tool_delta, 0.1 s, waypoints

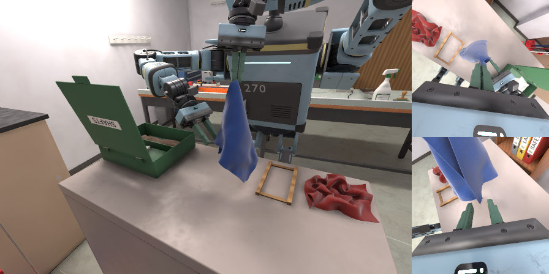R 3 265 531, 52 64 -56, -73 0 -69, 32. L 75 81 504, -11 97 -23, -99 -10 6, 3. Base. Camera 420, -2 44 90, 100 5 0

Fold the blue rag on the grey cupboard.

R508501510502500498496 L500501499500500500503 B500500500
